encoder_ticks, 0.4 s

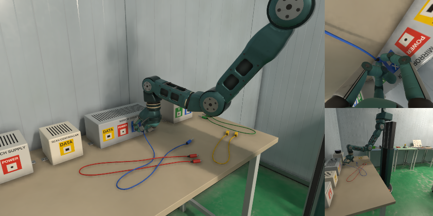R joints 2 27 76 1 -106 18, 602 -42 872, 56 -19 -81, 76 -27 59, 21, tips 0 29 106, 12 7 149, -12 7 149. Torso joints 732. Base. Camera 33 744 1324, 48 -81 -33, -86 -51 0
2071,2352,2912,2062,838,2248,21,0,29,106,12,7,149,-12,7,149,732,0,0,2048

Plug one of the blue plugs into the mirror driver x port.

2074,2371,2879,2062,852,2244,6,0,29,106,-7,-4,137,7,-4,137,732,0,0,2048
